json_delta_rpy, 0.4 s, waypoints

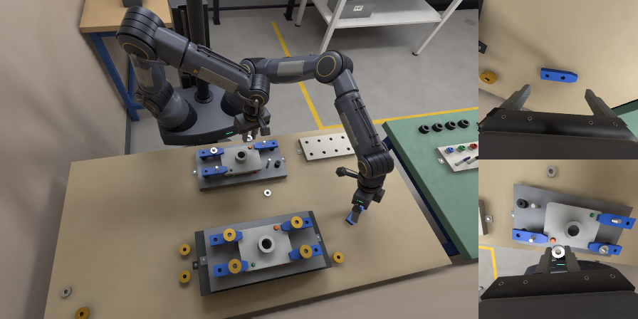R 333 79 143, 0 -1 -100, 11 -99 1, 24. L 679 376 75, 30 18 -94, -51 86 0, 110. Base. Camera 769 -155 833, -45 21 -87, 34 94 6

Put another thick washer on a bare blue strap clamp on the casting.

{"right": {"position": {"x": 5.6, "y": 66.0, "z": -19.9}, "rotation": {"roll": 0.3, "pitch": -0.1, "yaw": 0.0}, "grip": 0.00}, "left": {"position": {"x": 8.1, "y": 6.7, "z": -32.4}, "rotation": {"roll": 0.2, "pitch": -1.3, "yaw": -3.5}}, "base": {"forward": 0.1, "left": -0.1, "turn_left": 0.0}}
